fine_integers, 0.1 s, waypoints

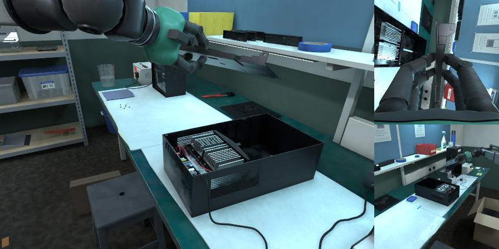R 863 187 1186, 31 88 -37, 13 35 93, 0, tips 19 -5 145, 18 6 146, -18 5 146, -18 -7 146. Camera 1002 -312 1267, -27 86 -44, 95 30 1
86317,18699,118551,4195,24183,16418,0,1869,-541,14533,1842,628,14554,-1842,463,14582,-1842,-717,14560

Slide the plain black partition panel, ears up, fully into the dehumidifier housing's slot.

88138,22049,113928,5143,25728,13719,90,1856,2805,12039,1842,-3738,10736,-1842,-4131,10540,-1842,3784,10760
